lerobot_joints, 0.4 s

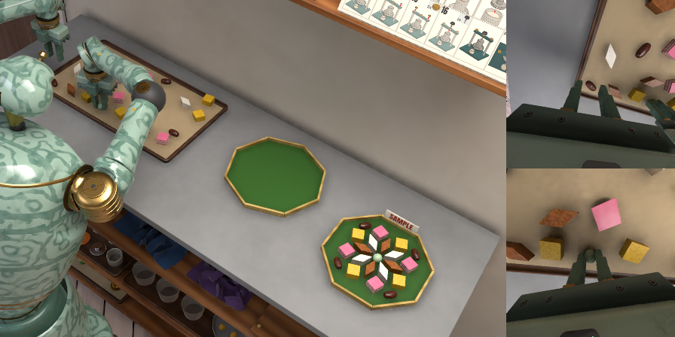R joints 124 -3 -102 71 -103 99 31, 567 66 24, 0 0 -100, 18 -98 0, 19. L joints 127 42 -95 82 143 -121 78, 626 271 100, 0 0 -100, -5 -100 0, 31. Torso joints 122. Base. Camera -581 -902 1377, 63 23 -74, 43 -90 8
{"right_j1.pos": 124.3, "right_j2.pos": -2.9, "right_j3.pos": -102.1, "right_j4.pos": 71.5, "right_j5.pos": -103.4, "right_j6.pos": 99.1, "right_j7.pos": 31.2, "right_grip.pos": 17, "left_j1.pos": 127.1, "left_j2.pos": 42.2, "left_j3.pos": -94.8, "left_j4.pos": 81.6, "left_j5.pos": 142.5, "left_j6.pos": -121.3, "left_j7.pos": 78.4, "left_grip.pos": 28, "t1.pos": 121.6, "forward.pos": 0.0, "left.pos": 0.0, "turn_left.pos": 0.0}

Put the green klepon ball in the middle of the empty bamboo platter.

{"right_j1.pos": 126.7, "right_j2.pos": -3.0, "right_j3.pos": -101.4, "right_j4.pos": 70.5, "right_j5.pos": -102.3, "right_j6.pos": 101.4, "right_j7.pos": 29.3, "right_grip.pos": 15, "left_j1.pos": 127.1, "left_j2.pos": 42.2, "left_j3.pos": -94.8, "left_j4.pos": 81.6, "left_j5.pos": 142.5, "left_j6.pos": -121.3, "left_j7.pos": 78.4, "left_grip.pos": 28, "t1.pos": 121.6, "forward.pos": 0.1, "left.pos": 0.0, "turn_left.pos": 0.0}
